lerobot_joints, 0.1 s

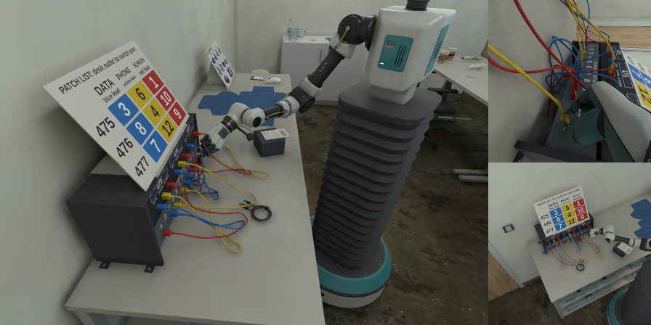R joints 12 25 83 22 -33 -58, 583 -448 84, 54 -57 -62, 76 64 8, 2, tips 15 35 124, 16 59 126, 7 45 63, -10 43 56, -22 42 51. Torso joints 448. Base. Camera 1116 294 683, -59 -56 -58, -69 72 0
{"j1.pos": 12.3, "j2.pos": 24.7, "j3.pos": 83.3, "j4.pos": 21.6, "j5.pos": -32.7, "j6.pos": -57.9, "grip.pos": 2, "thumb_x.pos": 14.7, "thumb_y.pos": 35.1, "thumb_z.pos": 124.5, "index_x.pos": 15.7, "index_y.pos": 58.7, "index_z.pos": 125.6, "middle_x.pos": 6.8, "middle_y.pos": 44.7, "middle_z.pos": 62.6, "ring_x.pos": -9.6, "ring_y.pos": 42.9, "ring_z.pos": 55.9, "little_x.pos": -21.7, "little_y.pos": 41.9, "little_z.pos": 50.8, "t1.pos": 448.1, "forward.pos": 0.0, "left.pos": 0.0, "turn_left.pos": 0.0}

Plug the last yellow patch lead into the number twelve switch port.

{"j1.pos": 12.8, "j2.pos": 25.0, "j3.pos": 82.8, "j4.pos": 22.7, "j5.pos": -32.8, "j6.pos": -58.2, "grip.pos": 0, "thumb_x.pos": 16.7, "thumb_y.pos": 50.9, "thumb_z.pos": 119.4, "index_x.pos": 18.1, "index_y.pos": 44.4, "index_z.pos": 120.4, "middle_x.pos": 6.8, "middle_y.pos": 44.8, "middle_z.pos": 62.6, "ring_x.pos": -10.1, "ring_y.pos": 42.4, "ring_z.pos": 56.1, "little_x.pos": -21.2, "little_y.pos": 41.1, "little_z.pos": 51.4, "t1.pos": 448.2, "forward.pos": 0.0, "left.pos": 0.2, "turn_left.pos": 0.0}
